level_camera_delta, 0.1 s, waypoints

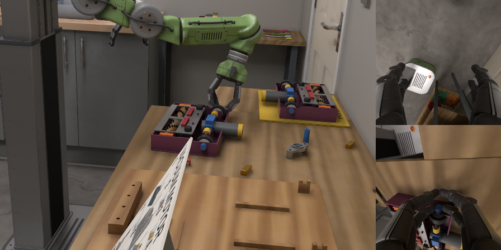R 117 493 1488, -29 93 -21, 95 26 -15, 0, tips 18 -5 146, 18 8 146, -18 14 147, -18 -13 146. L -235 439 2175, 0 100 0, 96 0 29, 126, tips 18 74 147, 18 -74 147, -18 -74 147, -18 74 147. Base. Camera 524, 1 35 94, 100 -4 0

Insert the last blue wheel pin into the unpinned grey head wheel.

R500500500500500500501t500498500i500501500m500498499r500502499 L500500499500500500500 B500500500
